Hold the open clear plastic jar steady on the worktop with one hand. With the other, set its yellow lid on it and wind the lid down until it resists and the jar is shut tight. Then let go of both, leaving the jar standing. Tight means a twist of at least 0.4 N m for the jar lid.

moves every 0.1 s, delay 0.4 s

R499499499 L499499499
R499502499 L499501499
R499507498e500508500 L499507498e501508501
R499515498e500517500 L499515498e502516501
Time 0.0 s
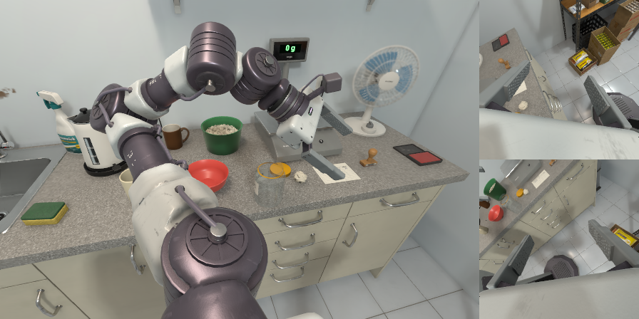C536 R607563252502564577596520481104e595543143 L553566344579561492463538415104e441549355

R499522498e500523500 L499521498e501522501
R499526499e501525500 L499525499e500524500
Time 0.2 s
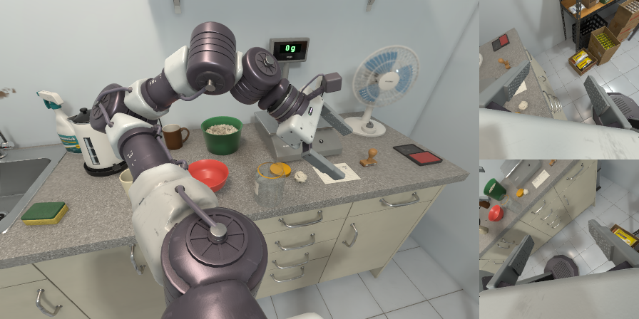C536 R607563252502564577596520481104e595543143 L553566344579561492463537415104e441549355

R499526499e501525500 L499525499e500523500
R499521499e500522500 L499521499e501521500
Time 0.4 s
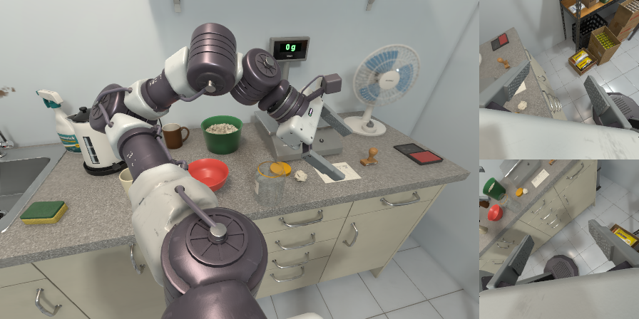C536 R607563252502564577596520481104e595542143 L553566344579561492463537415104e441548355

R499521498e500522500 L499521499e501521501
R499520498e500522500 L499520498e501521501
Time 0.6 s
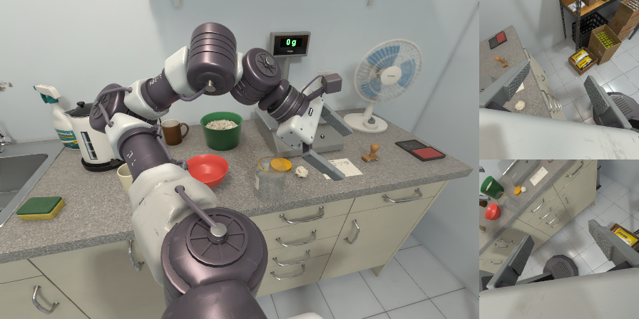C536 R607564252502564577596520481104e595542143 L553566344579561492463537415104e441548355

R499520499e500522501 L499520498e501521501
R499521499e500523501 L499522499e501523501
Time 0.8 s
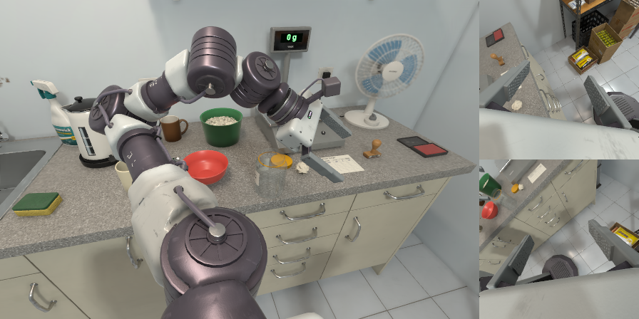C536 R607565252502564577596520481104e595544143 L553567344579561492463537415104e441549355

R499519499e500521501 L499519499e503522502
R499513499e500517501 L499513499e504519503
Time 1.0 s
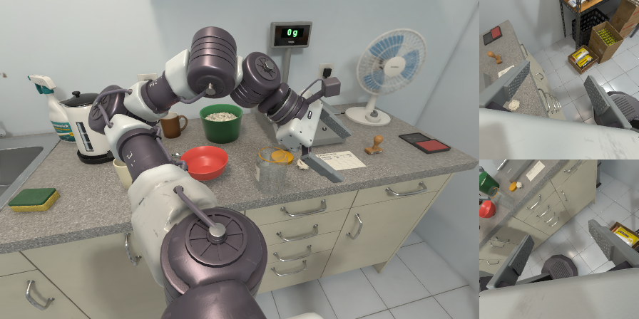C536 R607565252502564577596520481104e595544143 L553567344579561492463537415104e441549355

R499506499 L499505499
hold
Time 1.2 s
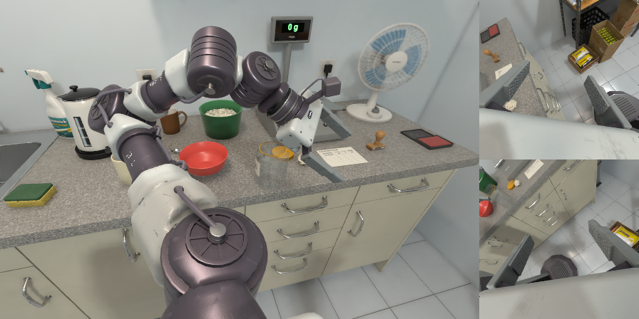C536 R607564252502564577596520481104e595543143 L553567344579561492463537415104e441548355

hold
L499500498
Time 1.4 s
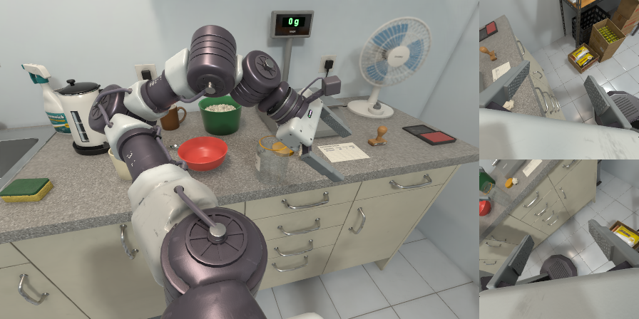C536 R607564252502564577596520481104e595543143 L553566344579561492463537415104e441549355

hold
R499500500 L499500499
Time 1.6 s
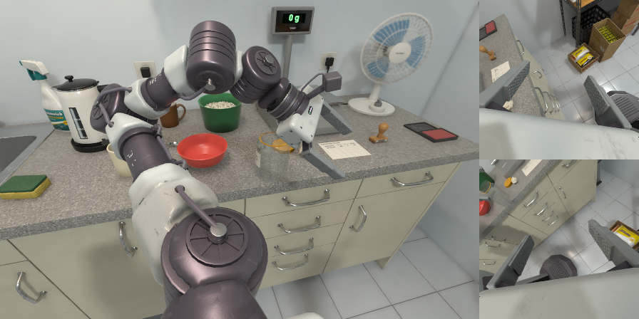C536 R607563252502564577596520481104e594543143 L553565344579561492463537415104e441549355

R495504508498500496500 L496501502501497502500
R489509520495501491500 L491501506501494505500
R483513532493501488500 L487502510501491508500
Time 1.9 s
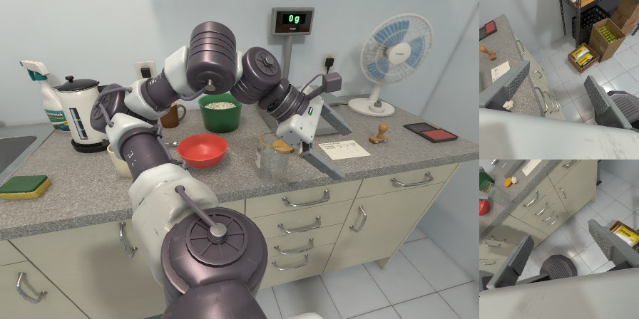C536 R607563252502564577596520481104e595543143 L553566344579561492463537415104e441549355

R480515540492500486500 L484503513501488509500e500477495
R479517543492499487500e505472553 L483503513502487509500e495469489
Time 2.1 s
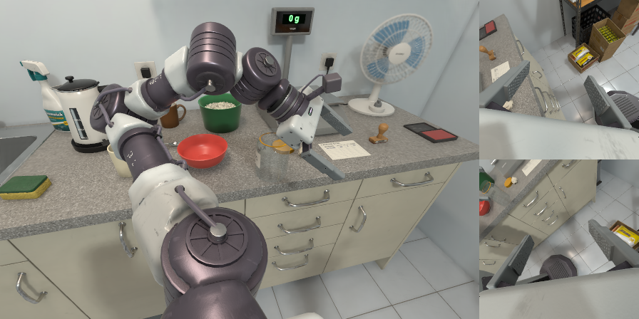C536 R607563252502564577596519481104e595543144 L552566344579561493463537415104e441549355

R478516544494499488500e501471555 L481502513502487509500e494469486
R478515543496498490500 L481501513502487508500e493469484
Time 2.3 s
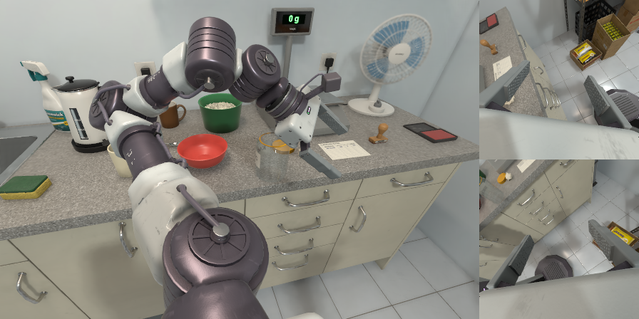C536 R604566258508567574597511479104e596542148 L550566346576565497466536413104e441548355

R478516544498497492500 L481501513501486507500e492469481
R478516545501496495500 L480501514501486506500e493473481
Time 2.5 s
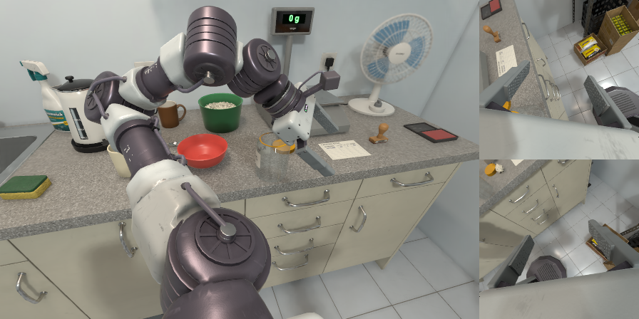C536 R600569267515571569598500480104e599537158 L547567349571570505472535411104e441543354

R477516546503494497500 L479500514501485505500
R476514547507493500500 L478499514501485504500
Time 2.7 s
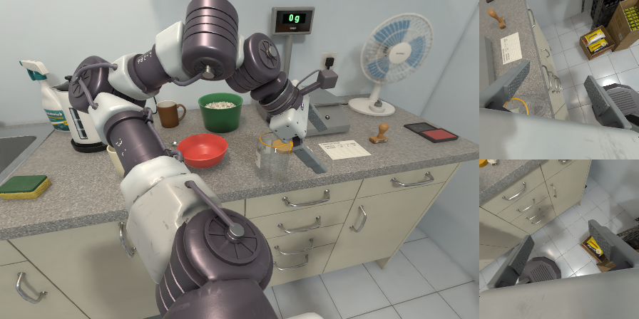C536 R596573277520572566598491481104e599531170 L543567352566574512478535409104e440536351

R476513547510491504500 L476498515500485503500
R477511545513490506500 L475498515498485501500
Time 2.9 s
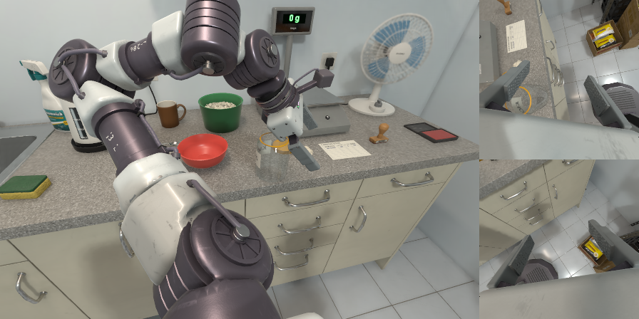C536 R592576286522572566598485483104e599529182 L539568355560577520486534407104e438530346

R478510543515490507500 L475498514497485500500e489494484
R476508543516490507500 L476499514495485498500e487494481
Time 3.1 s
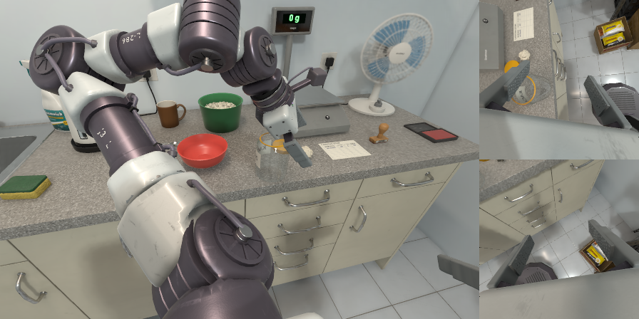C536 R587580297520570569598484488104e599531192 L535568359555579527495535406104e437525343

R475507544517490507500 L477500514494486496500e486501485
R474507544518491506500 L479502514494487494500
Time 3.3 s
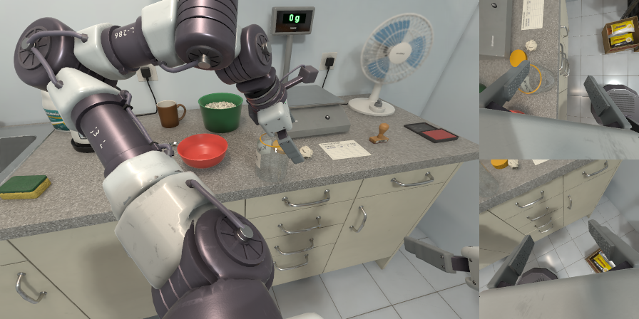C536 R582583307513565575599489493104e600537198 L530568362550580532505534406104e435523340

R473507545518492505500 L481503514493488493500
R472506545518492504500 L484504513492489493500
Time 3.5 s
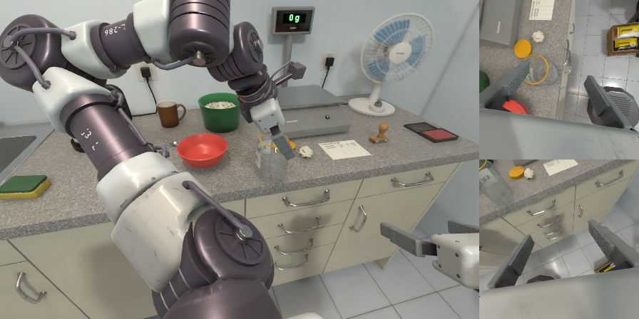C536 R577585316504557582600494500104e601547202 L525567365547581535516532406104e433522336

R471504544519493504500 L485504512492489493500
R474504539517494503500 L487504510492491493500
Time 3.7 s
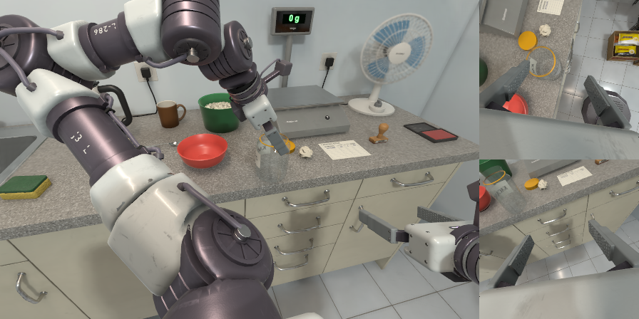C536 R571587326495547588600498506104e601558206 L520568369547581536526526407104e429522333

R477502533515495502500 L489504508493493493500
R482501525512497502500 L492503505495494495500
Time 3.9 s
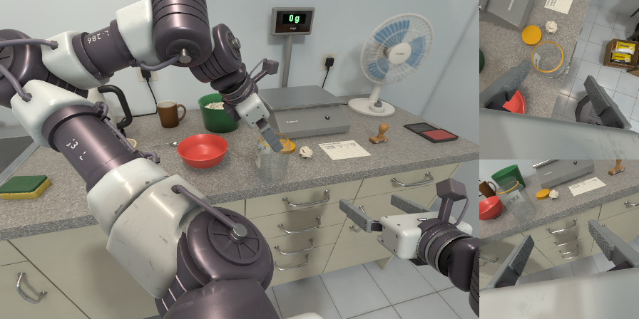C536 R565589336488536593599500512104e599569211 L517569372548580535535519408104e426525331

R487501518509498501500 L495502503496496497500
R494500510506499501500 L497500501497498498500
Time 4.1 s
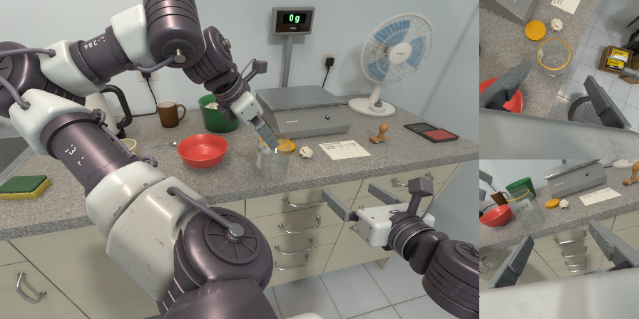C536 R559590345483524596598501518104e595580216 L514570375549580534543511411104e424529330

R497500504 L499499500
R498500500502500500500
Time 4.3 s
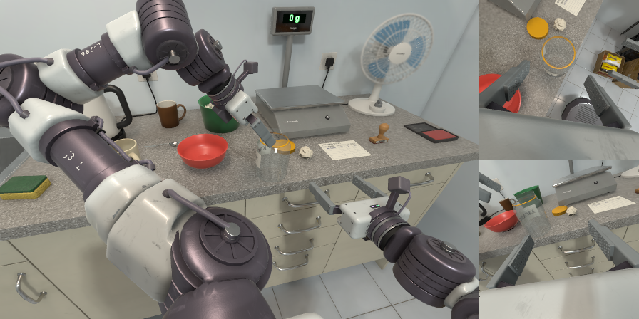C536 R554591352479514597598501521104e590587221 L512571376552579532548505412104e422532330

R499499499 L499499499
hold
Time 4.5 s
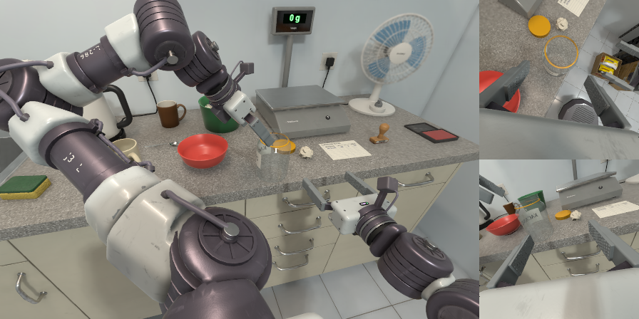C536 R552591356478509597597500522104e587590225 L511572377552579531550501414104e422534330

hold
hold
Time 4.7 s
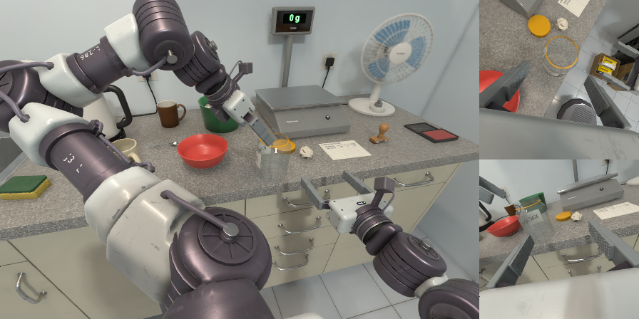C536 R552591356478507597597500522104e585592226 L511572377553579531550500414104e422534330

hold
R499498498 L499499498
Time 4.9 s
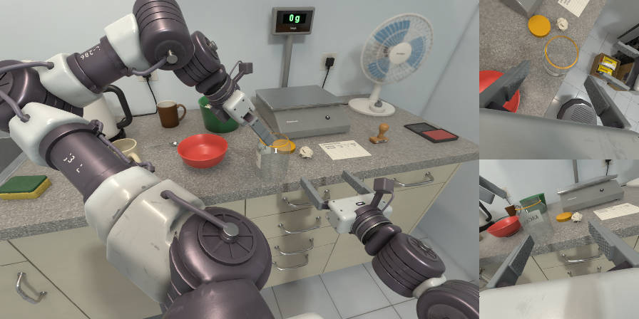C536 R552591357478507597597500522104e585592226 L511572378553579531550500414104e422534330

L499498497
R499498498
R499499498 L499499498
hold
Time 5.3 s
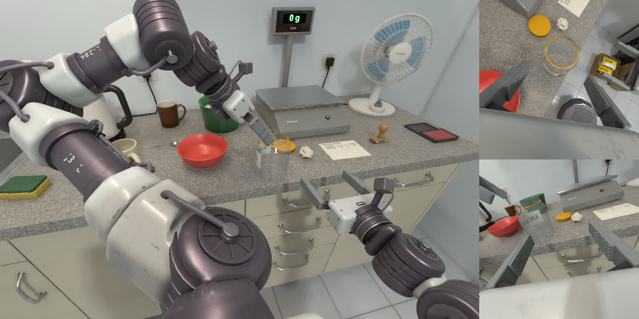C536 R552591357478507597597500522104e585592226 L511572378553579531550500414104e422534330

hold
L505506501500499499500
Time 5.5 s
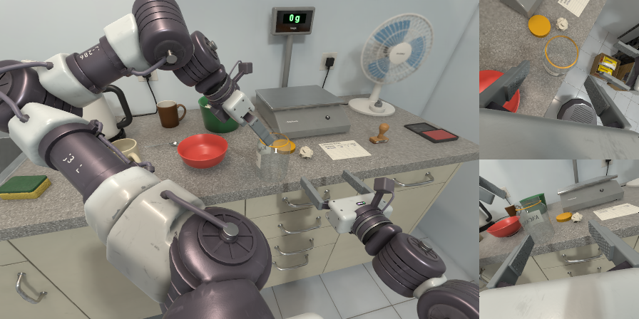C536 R552591356478507597597500522104e585592226 L511571377553579531550500414104e422534330

L510515504
L515523507
L517525509
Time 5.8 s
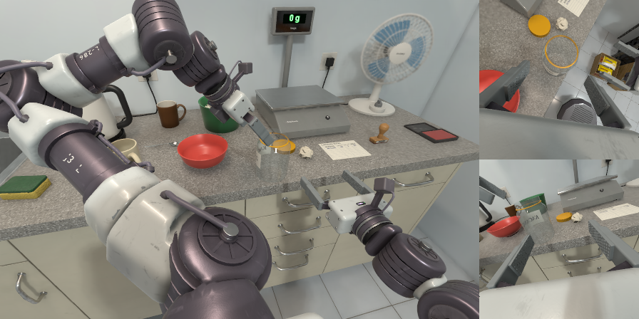C536 R552591356478507597597500522104e585592226 L511572377553579531550500414104e421534330

L517525509
L515522508
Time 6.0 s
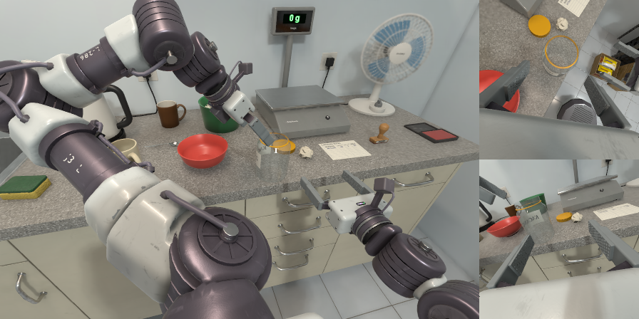C536 R552591356478507597597500522104e585592226 L512573378553579532551500414104e422535330

L512517506
L509514504
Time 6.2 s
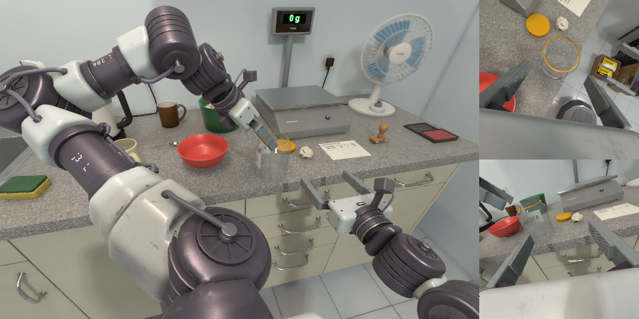C536 R552591356478507597597500522104e585592226 L515577379553579531551500414104e423537334

L508513504
L509512504
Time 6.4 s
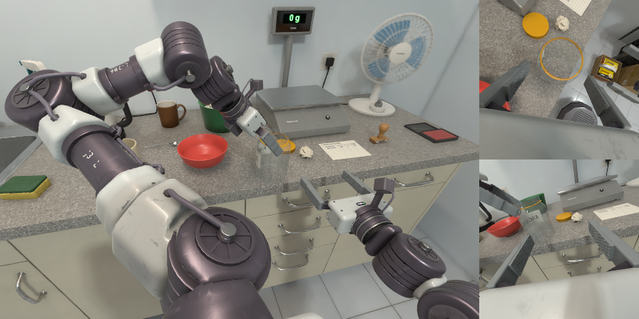C536 R552591356478507597597500522104e585592225 L519583381553579531551500414104e426540338

L508511504
L505509503
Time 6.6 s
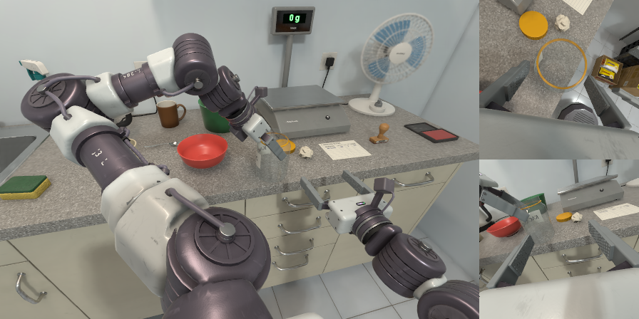C536 R551591356478507597597500522104e585592225 L522587383553579531551500414104e428541340

L502504501
hold
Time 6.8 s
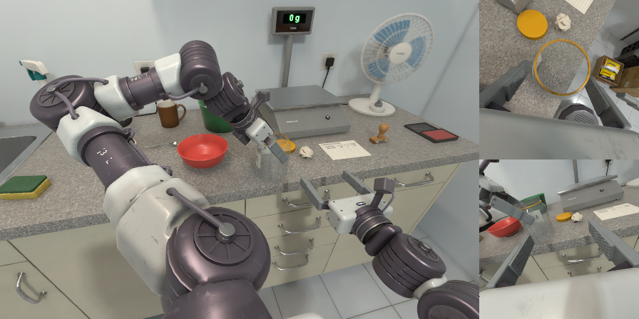C536 R551591356478507597597500522104e585592226 L523591384553579531551500414104e429543342

hold
L500498498500500500486
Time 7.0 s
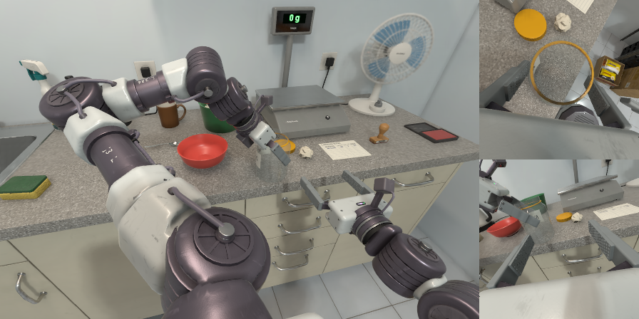C536 R552591356478507597597500522104e585592225 L525593385553579531551500414104e431544344

hold
hold
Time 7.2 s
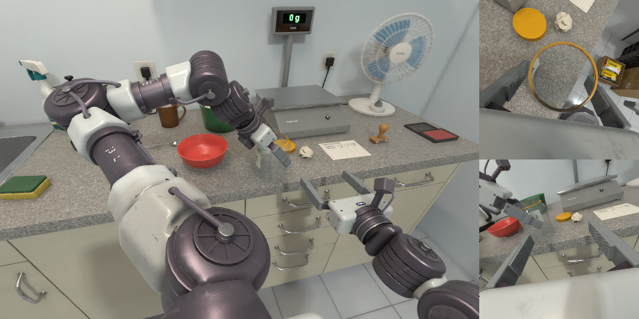C536 R551591356478507597597500522104e585592225 L526595386553579531551500414104e431544345

L499499499
hold
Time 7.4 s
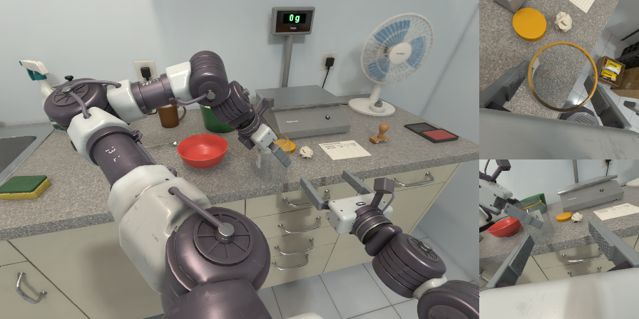C536 R551591356478507597597500522104e585592226 L526595386553579532551500414104e431544345

hold
L499499499500500500493
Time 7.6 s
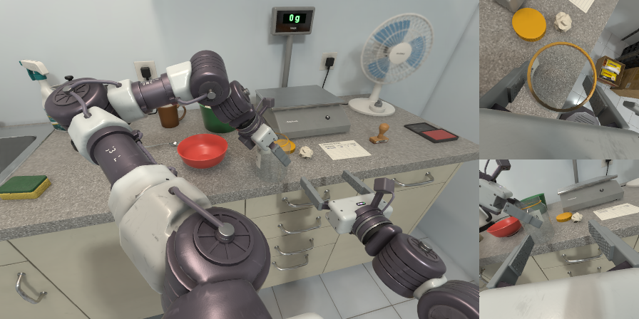C536 R551591356478507597597500522104e585592225 L526595386553579531551500414095e431544345

L499499499500500500504
hold
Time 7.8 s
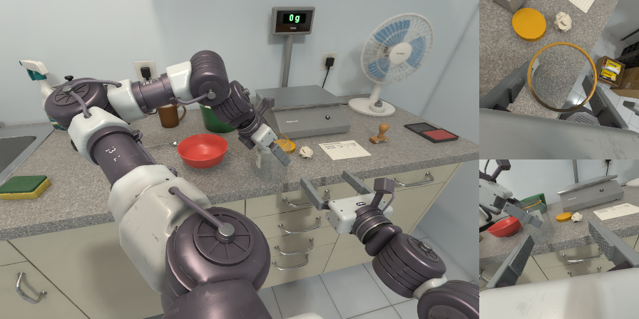C536 R551591356478507597597500522104e585592225 L526595386553579531551500414095e431544345

hold
hold
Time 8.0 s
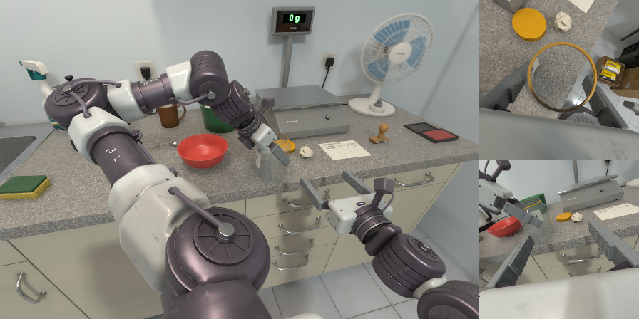C536 R551591356478507597597500522104e585592226 L526595386553579531551500414095e431544345

hold
L508495496500502500500
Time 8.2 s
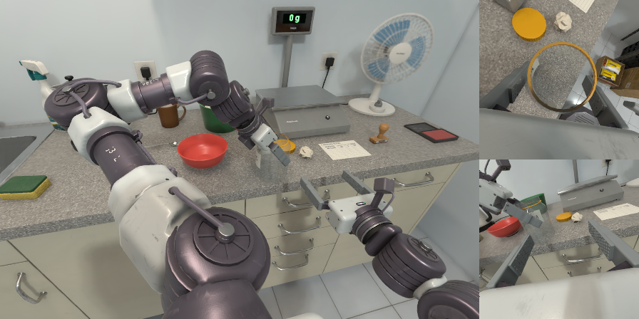C536 R551591356478507597597500522104e585592226 L526595386553579531551500414095e431544345

L518491493500505500500
L528491493500508500500
R500499500 L534494494501510500500
R498500506 L537497493501511499500e529505522
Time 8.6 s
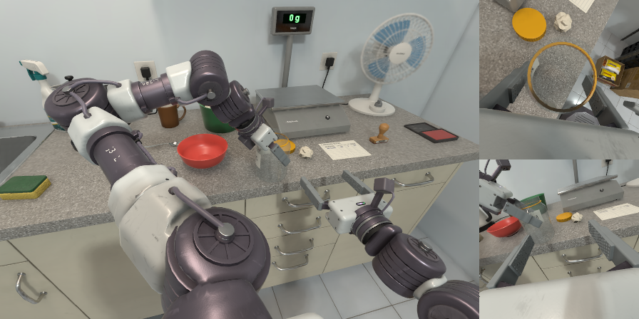C536 R551591356478507597597500522104e585592226 L526595386553579531551500414095e431544345

R496500513 L534499490500510499500e527508520
R493501518 L527502481500507499500
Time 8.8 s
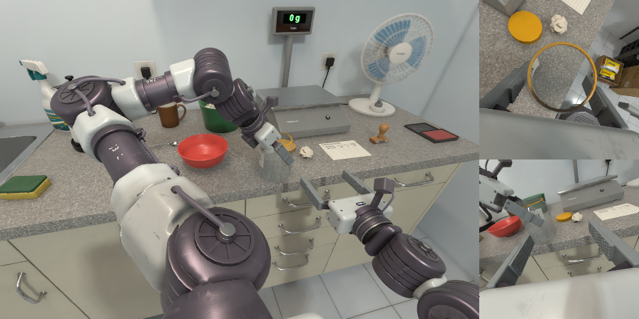C536 R552591356478507597597500522104e585592226 L530593385554579529548500412095e434543347

R493501520 L518504473
R495501516 L511503471
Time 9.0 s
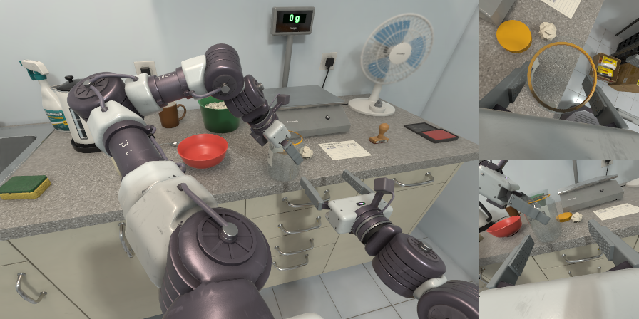C536 R552591356478507597597500522104e585592226 L537592384556579525542500409095e439543352

R496500511 L507502474500501500500
R498500507 L504502481
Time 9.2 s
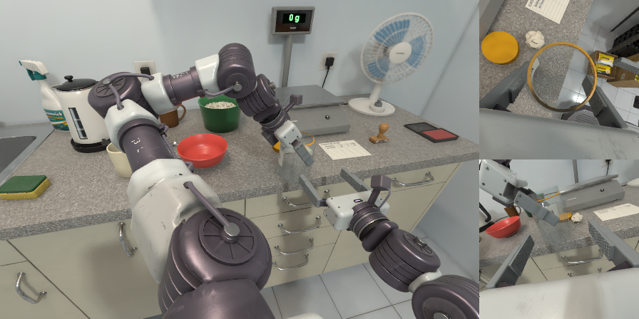C536 R551591359478507597597500522104e583592228 L544592382558579521535500406095e444544356

R498499506 L502501487
R498499503 L500500493
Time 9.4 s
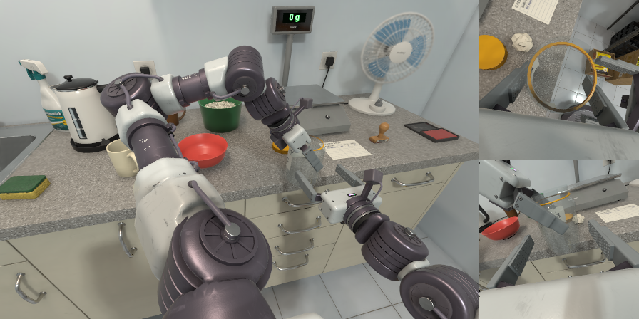C536 R549592364477507597597500523104e581591232 L549593377559579520532500405095e447545357

hold
hold
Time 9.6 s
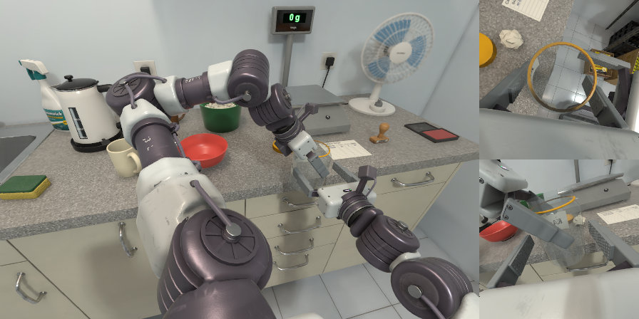C536 R549592367477507597597500523104e579591235 L551594372559578520532500405095e449545359

R500499498499500500484 L500499499
hold
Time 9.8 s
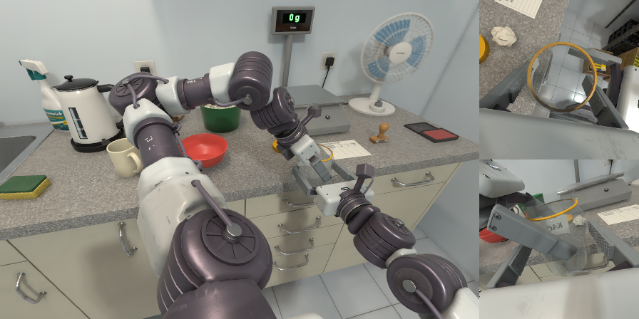C536 R549592368478507597597500523104e578590236 L551594369559579520532500405095e450545359

R500499499500500500500
hold
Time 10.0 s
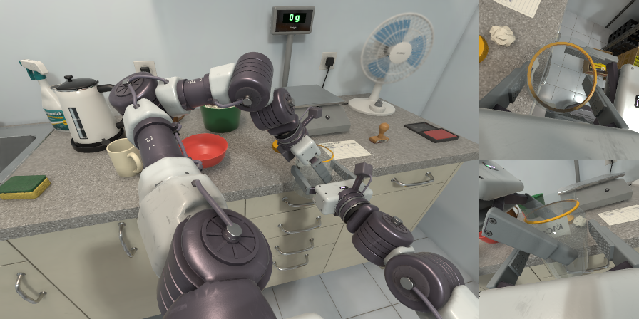C536 R548592369478507597597500523104e577590236 L551594368559578520532500405095e450545359

R500499499
hold
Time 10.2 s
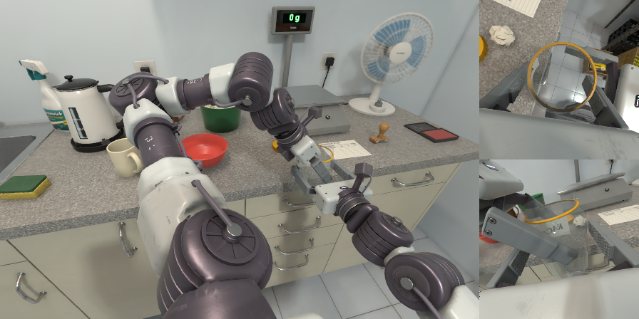C536 R549592369478507597597500523104e578590237 L551594368559579520532500405095e450545359

R500499499500500500493
R500499499500500500504
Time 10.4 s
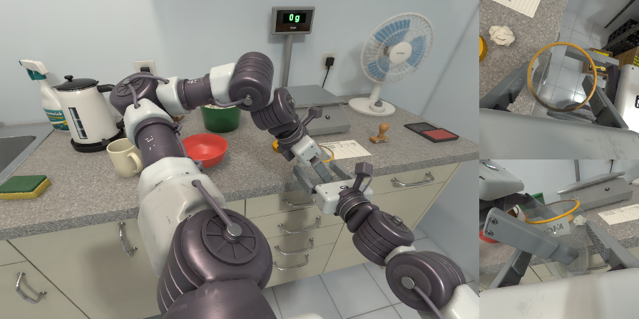C536 R548592369477507597597500523094e578590237 L551594369559579519532500405095e451545359

hold
hold
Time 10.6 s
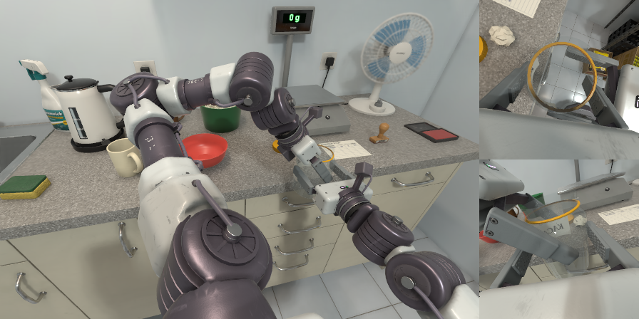C536 R548592369477507597597500523093e578590237 L552594369559579519532500405095e451545359

hold
hold
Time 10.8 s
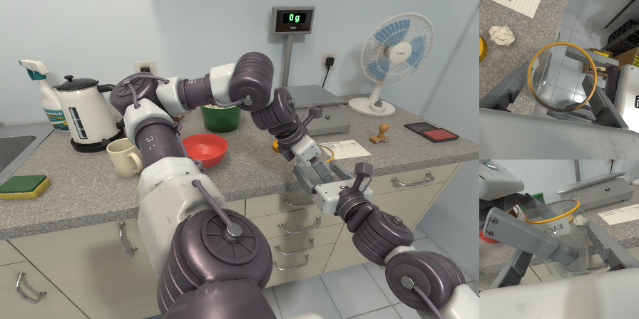C536 R548592369477507597597500523093e577590237 L552594369559578519532500405095e451545359

L499499499500500500510
hold
